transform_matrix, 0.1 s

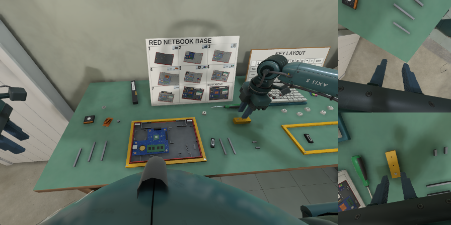R 454 -348 882, 1 0 -100, -100 1 -1, 26. L 324 385 972, 0 1 -100, -95 -32 0, 34. Base. Head -5 48. Camera 108 -7 1298, 67 -6 -74, -9 -100 0
right matrix: -0.005 -1.000 0.010 0.454 -1.000 0.005 0.001 -0.348 -0.001 -0.010 -1.000 0.882; gripper: 0.026
left matrix: 0.317 -0.949 -0.003 0.324 -0.949 -0.317 0.005 0.385 -0.006 0.001 -1.000 0.972; gripper: 0.034
base: 0.000 0.000 0.000
head: -0.085 0.837

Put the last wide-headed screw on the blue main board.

right matrix: -0.005 -1.000 0.006 0.453 -1.000 0.005 0.001 -0.348 -0.001 -0.006 -1.000 0.879
